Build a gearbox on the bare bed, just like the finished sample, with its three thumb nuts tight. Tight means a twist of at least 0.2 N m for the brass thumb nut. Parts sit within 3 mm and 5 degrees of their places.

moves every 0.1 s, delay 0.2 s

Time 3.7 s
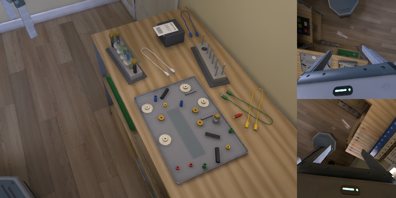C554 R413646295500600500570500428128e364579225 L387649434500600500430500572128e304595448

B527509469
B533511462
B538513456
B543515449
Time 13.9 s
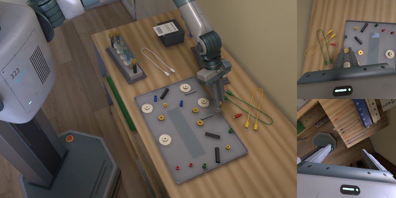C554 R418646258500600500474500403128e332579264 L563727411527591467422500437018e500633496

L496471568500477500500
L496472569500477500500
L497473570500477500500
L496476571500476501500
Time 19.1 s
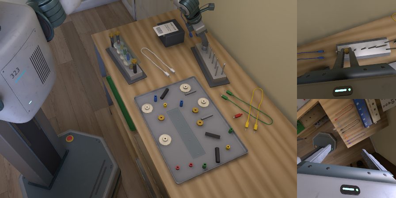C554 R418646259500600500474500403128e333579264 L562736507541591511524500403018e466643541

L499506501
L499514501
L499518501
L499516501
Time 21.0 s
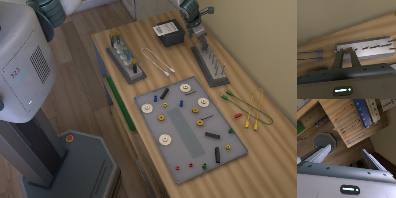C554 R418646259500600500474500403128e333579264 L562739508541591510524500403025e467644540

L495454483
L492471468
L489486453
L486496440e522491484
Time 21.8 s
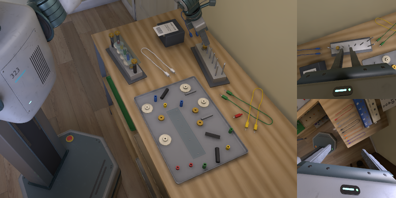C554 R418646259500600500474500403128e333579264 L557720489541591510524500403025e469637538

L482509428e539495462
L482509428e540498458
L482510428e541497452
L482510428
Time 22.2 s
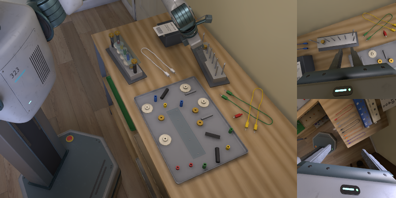C554 R418646259500600500474500403128e333579264 L551722465541590511525500403033e480635527

L482510428
L482510428
L482510427e536505438
L483510427e533504436
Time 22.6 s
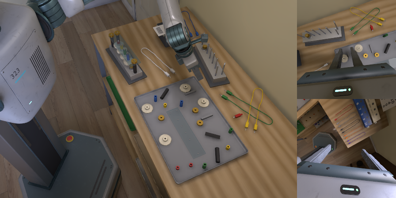C554 R418646258500600500474500403128e333580264 L544726442541591511525500403033e492635511

L483510428e530505433
L482510428e526507432
L482510428500500500493
L482510428
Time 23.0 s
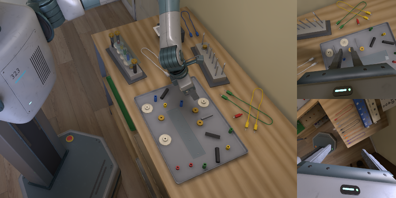C554 R418646258500600500474500403128e332580264 L538729419541591511525500403033e503637490

L482510428
L482509428e510512428
Re502498498 L482510429e506512428
L482509429e502513428
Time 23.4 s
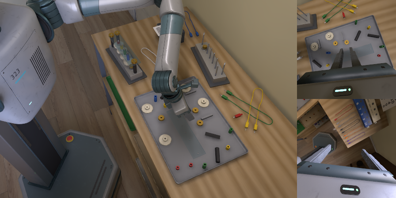C554 R418646258500600500474500403128e332580264 L532733395541591511525501403026e508640467

L483509429e498514429
L483510432e495514432
L484510437
L487512450
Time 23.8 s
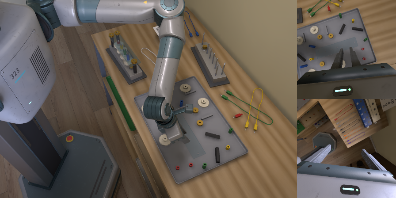C554 R418646258500600500474500403128e332579264 L526736375541591511525501403026e509644443

L490513464
L494510480
L497506491
hold
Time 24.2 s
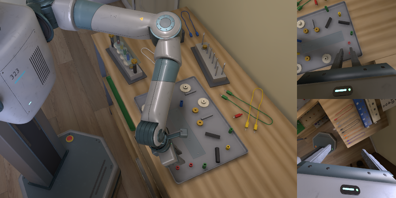C554 R417646258500600500474500403128e332579264 L520740354541591512525501403026e505649425

hold
hold
hold
hold
L499499502
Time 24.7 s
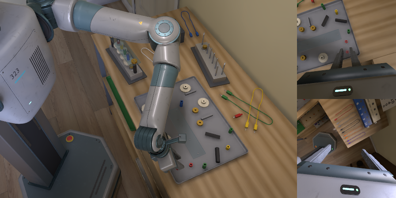C554 R418646258500600500474500403128e332579264 L519742352541591511525501403026e505650423

hold
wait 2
L499508501
L499518501499500500500
L499524501
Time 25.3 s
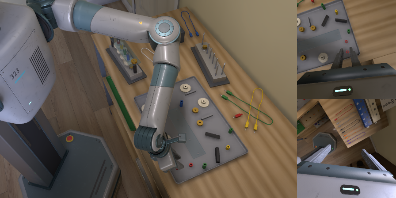C554 R418646258500600500474500403128e332579264 L519742352541591511525500403026e505650423

L500524501
L500520501
L499517501
hold
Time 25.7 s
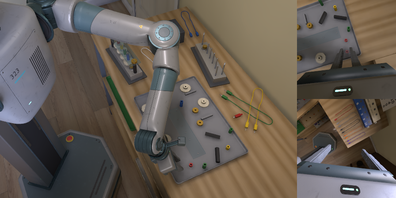C554 R418646258500600500474500403128e332579264 L519749352541591510525500403026e504655423

L499505501
hold
hold
hold
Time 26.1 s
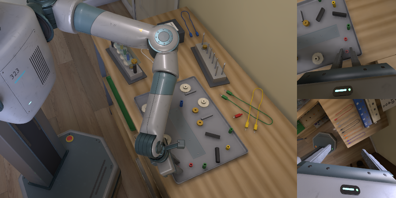C554 R417646258500600500474500403128e332579264 L519753352541591510525500403027e504658422

L499499501
L499498501500500500473
hold
hold
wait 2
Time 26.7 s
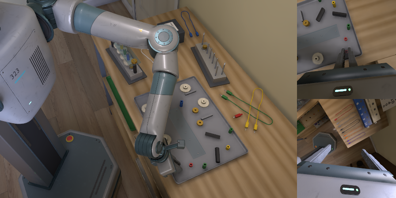C554 R418646258500600500474500403128e333579264 L519753352541591510525500403013e504658422

L500498501
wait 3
L499487501
L499476502
L500464506e504474508
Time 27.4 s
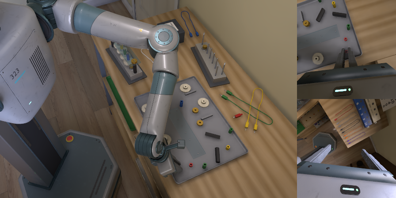C554 R418646258500600500474500403128e332579264 L519752352541591510525500403013e504658422

L502460512
L506466526
L510475541
L514483555
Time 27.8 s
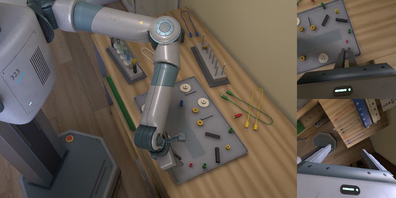C554 R418646258500600500474500403128e332580264 L520742354541590510524500403013e505651425

L516486565e507485561
Re502497498 L517487570e504484566
L517488572e500483567
L517489572
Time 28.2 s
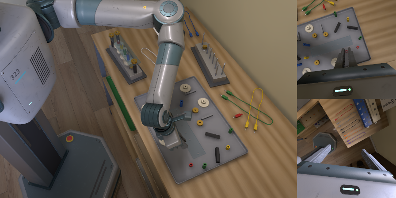C554 R418646258500600500474500403128e332580264 L525736371541591510524500403013e508645440

L517488572
L518487572
L518488572e485488570
L518487572e482490566
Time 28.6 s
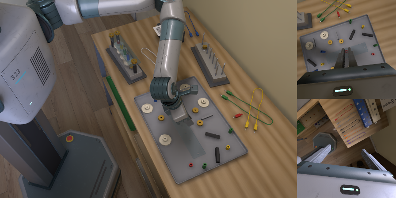C554 R418646258500600501474500403128e332580265 L532732393541591510524500403013e509640463

L518487572e478489566
L517488572e475492563
L517488573e471493563
L517488572e469494559
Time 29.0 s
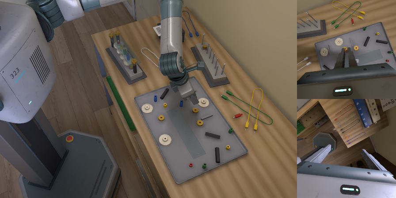C554 R418646258500600500474500403128e332579264 L539728416541591510524500403013e504637486

L518488573e467495556
L518487572
L518487572
L518487572
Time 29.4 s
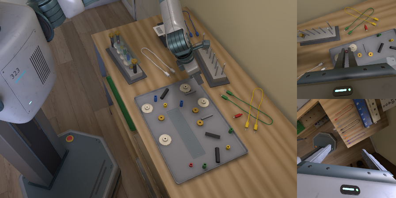C554 R418646258500600500474500403128e332580264 L545725436541591510524500403013e495634506

L518488572e464502542
L518489572e465503538
L517491572e467502533
L517493572e469504529
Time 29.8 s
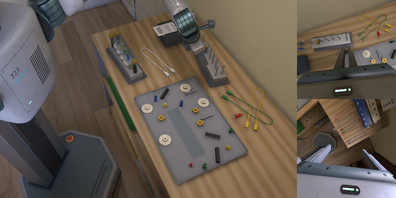C554 R418646258500600500474500403128e332579264 L553721459541591510524500403013e484635523

L517496572e473505524
L516499567
L514503559
L510511543
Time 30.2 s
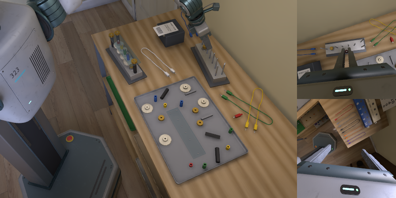C554 R418646259500600500474500403128e332579264 L560719485541591510524500403013e474636534

L506518526
L502516513
hold
hold
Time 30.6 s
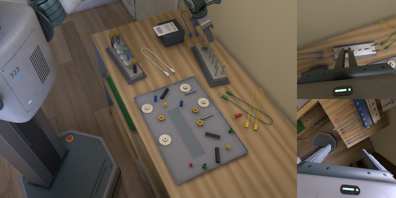C554 R418646259500600500474500403128e333579264 L565723498541591510524500403013e469639538

hold
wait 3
L500499499
L500499498
hold
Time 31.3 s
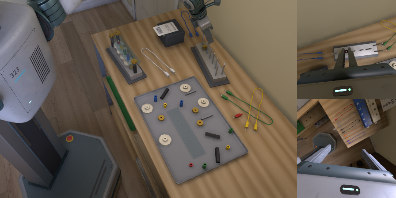C554 R418646259500600500474500403128e333579264 L565725499541591510525500403013e469640538

hold
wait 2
L499502500
L499504500
L499506500
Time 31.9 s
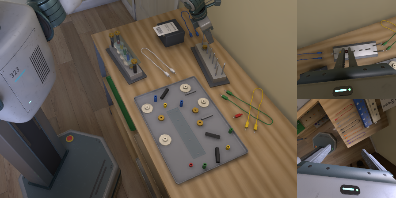C554 R418646259500600500474500403128e333579264 L565725499541591510525500403013e469640538

L499506500
L498506500
L498505500
L499504500
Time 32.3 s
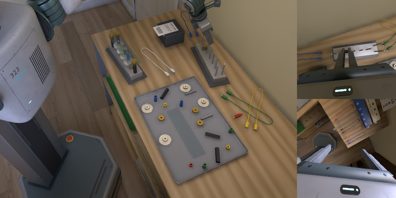C554 R418646259500600500474500403128e333579264 L565726499541591510525500403013e470640537

L499502500
hold
hold
L499509500
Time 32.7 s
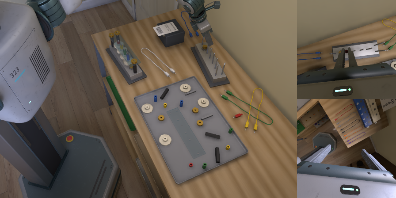C554 R418646259500600500474500403128e333579264 L565728499541591510525500403013e470641537

L499520500
L499532500e508508494
L499536500e511509492
L500532500
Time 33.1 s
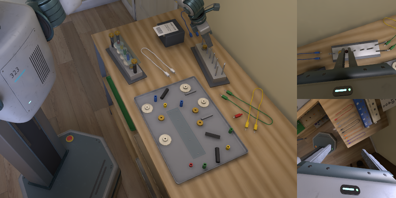C554 R418646259500600500474500403128e333579264 L565732499541591510525500403013e470642537

L499525500
L499515500
hold
hold
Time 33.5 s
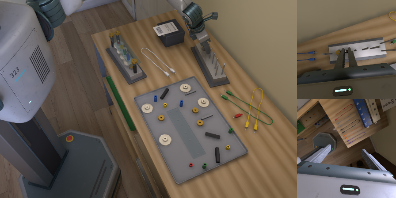C554 R418646259500600500474500403128e333579264 L565742499541591511525500403013e473644535

hold
hold
L499499500500500500510
L499499500500500500507
hold
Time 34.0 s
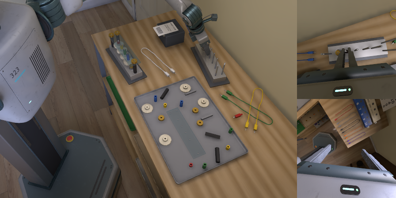C554 R418646259500600500474500403128e333579264 L565743499541591510525500403013e473645535

hold
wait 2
L499488500
L499475500
L500458500
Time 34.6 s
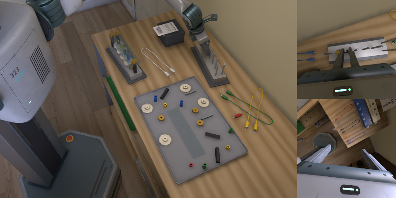C554 R418646259500600500474500403128e333579264 L565744499541591510525500403020e473645535

L499446500
L499444496e492483505
L500449490e498482500
L501465476e507484493
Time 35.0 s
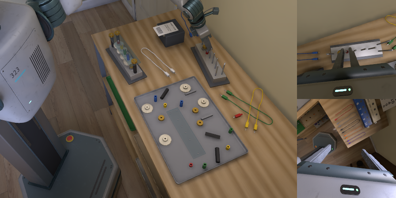C554 R418646259500600500474500403128e333579264 L565733499541591510525500403020e471642537

L503479461e520488483
L504491446e529491475
L505496436500500500506e535491468
L505499431e538493463
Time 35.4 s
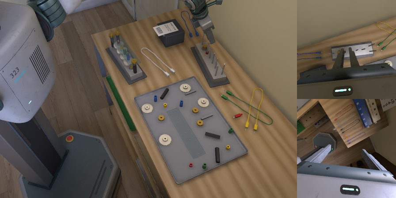C554 R418646259500600500474500403128e333579264 L565720493541591510525500403020e472637535

L504499429e539493459
L504500428e539493455
L504502428
L505504428
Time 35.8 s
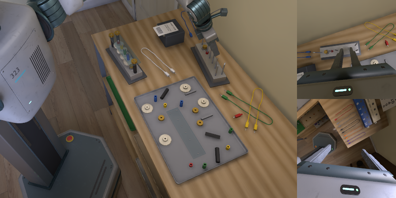C554 R418646258500600500474500403128e333579264 L566719471541591510525500403026e483634524

L505506429
L505509429e533502446
L504512430e532504442
L505513430e529506441
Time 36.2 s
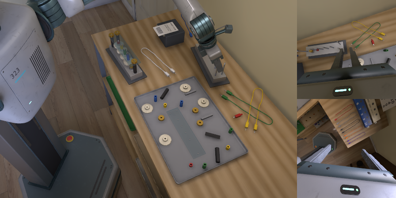C554 R418646258500600500474500403128e332579264 L567720448541591511525500403026e494633508

L505515431e527509438
L505517431
L505518431
L504518431
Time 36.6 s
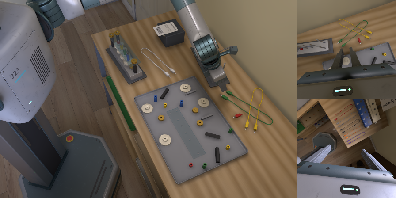C554 R418646258500600500474500403128e332579264 L568725425541591511525500403026e503635489

L504518431
L504518431e511519431
L504518432e507518431
L504517436
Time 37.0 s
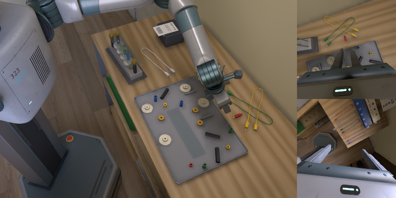C554 R418646258500600500474500403128e332579264 L569731402541591511525500403026e508640468

L504516441
L503517454
L502517468
L501513483
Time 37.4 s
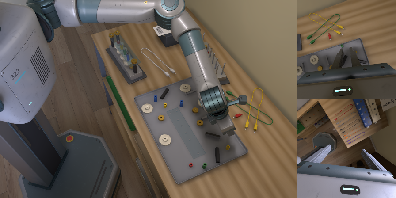C554 R418646258500600500474500403128e332580264 L570736383541591511525500403026e509646446

hold
hold
hold
hold
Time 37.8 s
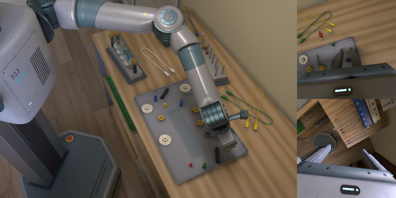C554 R418646258500600500474500403128e332580265 L570742372541591511525500403026e508651437

L499499501
hold
hold
L499499502
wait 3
L499506501
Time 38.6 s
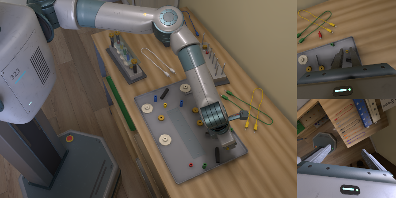C554 R418646258500600500474500403128e332580265 L570742372541591510525500403026e508651438

L499514501
L499520501
L500521501500501500500
L500518501
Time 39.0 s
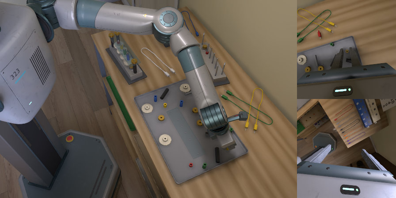C554 R417646258500600500474500403128e332580265 L570745372541591510525500403026e508652437

L499514501
L499509501
hold
L499501501
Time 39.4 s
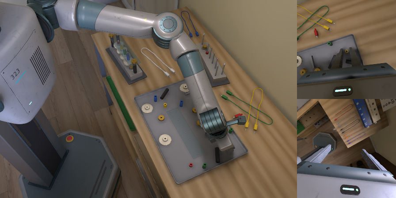C554 R418646258500600500474500403128e332580265 L570751372541591510524500403026e507656436

L499499501500500500474
hold
hold
hold
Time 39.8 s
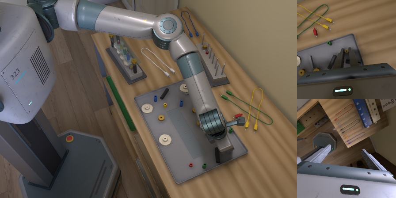C554 R418646258500600500474500403128e332580265 L570752372541591510524500403013e507657436

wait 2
L499487501
L499475502
L499463505
L498459512
L498463527
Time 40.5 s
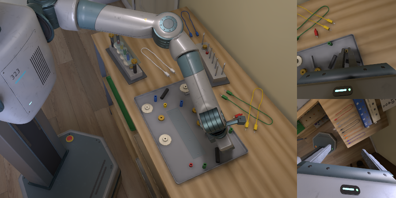C554 R418646258500600500474500403128e332580265 L570749372541591510524500403013e508655437

Re503500498 L496471543e502475542
L495478557e501478553
L494480566e498480561
L494481572e494482566
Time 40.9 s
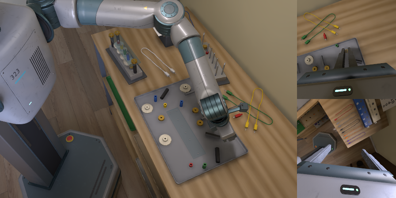C554 R417646258500600501474500403128e332580264 L570737379541590510524500403013e509647445

L494481574e490483567
L493481574e486484567
L493481573e483484564
L493481573
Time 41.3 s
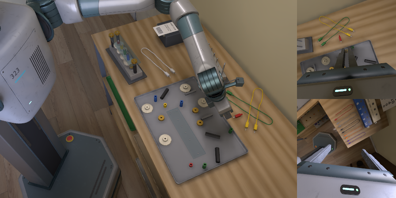C554 R418646258500600500474500403128e332580264 L569731401542590510524500403013e508640467

L494481574
L494481574
L494481574
L494483574e469493555
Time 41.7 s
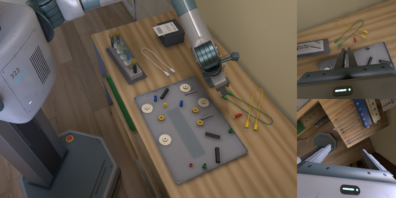C554 R418646258500600501474500403128e332580264 L568725424541591510524500403013e503635489

L493486574e467495553
L493490575e465499551
L493494575e464502548
L493497576
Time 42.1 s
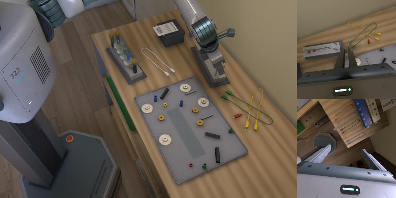C554 R418646258500600500474500403128e332580264 L568719448541591510524500403013e494633508

L493499574
L494501570
L495504562
L496511545
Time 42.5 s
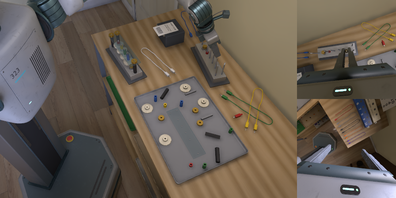C554 R418646258500600500474500403128e332580264 L567718470541591510524500403013e482634525

L497518528e491508509
L498516513e497504503
hold
hold
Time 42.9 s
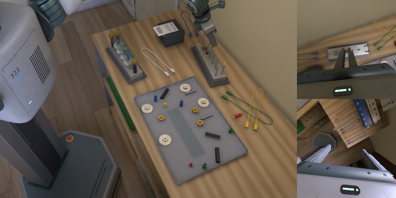C554 R418646259500600500474500403128e333580264 L566721489541591510524500403013e474638533

hold
hold
hold
hold
L499499499
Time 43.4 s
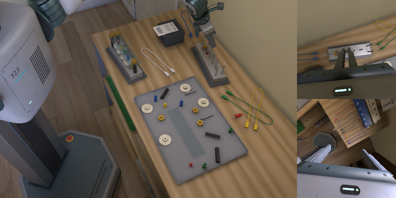C554 R418646259500600500474500403128e333580264 L566724491541591510524500403013e474638533

hold
L499499499
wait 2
L499502500
L499505499
L499507499
